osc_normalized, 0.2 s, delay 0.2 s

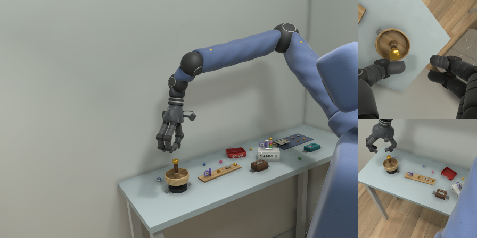R 694 53 1036, -3 31 -95, -32 90 31, 40, tips 0 -32 158, 15 31 160, -15 31 160. Camera -82 794 1505, 66 -68 -30, -73 -67 -8

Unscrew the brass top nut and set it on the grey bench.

[0.013, -0.050, -0.016, -0.106, 0.055, -0.478, 0.47, 0.000, 0.000, 0.000, 0.000, 0.000, 0.000, 0.000, 0.000, 0.000]
